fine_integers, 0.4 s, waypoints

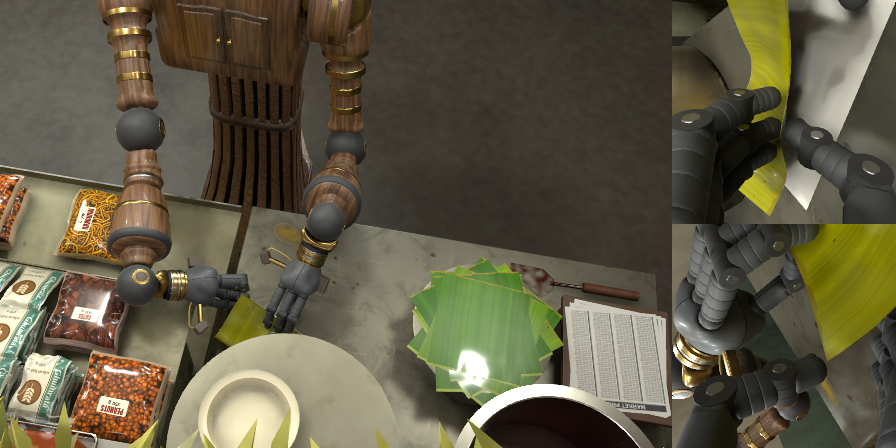R 626 157 1028, -33 87 -36, 1 -38 -92, 37, tips 0 17 124, 23 68 149, 0 71 148, -23 74 147. L 683 224 988, 72 -24 -65, -62 20 -76, 0, tips 0 8 144, 23 -11 147, 0 -9 146, -23 -11 147. Camera 1224 320 2410, -49 -1 -87, -15 99 7
62594,15653,102840,-19422,-2253,3192,3656,0,1677,12445,2303,6802,14867,0,7104,14770,-2303,7363,14674,68322,22361,98758,-14541,20091,-9270,0,0,825,14372,2303,-1127,14682,0,-879,14581,-2303,-1131,14663

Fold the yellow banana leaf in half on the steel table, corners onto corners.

62600,15664,102546,-19384,-2216,3252,3926,0,1693,12444,2303,7360,14675,0,7360,14675,-2303,7360,14675,67674,22615,97953,-14889,20563,-8725,0,0,474,14266,2303,-1111,14678,0,-475,14461,-2303,-1084,14658
